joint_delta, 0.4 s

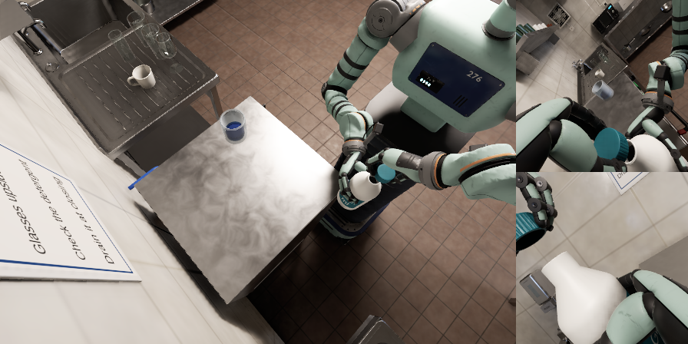R joints 12 12 -35 126 16 -51 114, 408 42 1217, 26 96 -12, 97 -26 1, 63, tips 11 -8 103, 17 69 105, 3 66 107. L joints 108 62 -86 108 -68 56 147, 402 37 1339, 1 -5 -100, -18 98 -5, 31, tips 13 -12 105, 17 -57 106, 3 -54 105. Torso joints 441. Camera 738 34 1891, -23 -31 -92, -73 68 -4

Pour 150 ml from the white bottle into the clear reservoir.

R509516514497520502499485t500508501i500476495m501486496 L500499500499500500500485t502470492i500521492m501509496
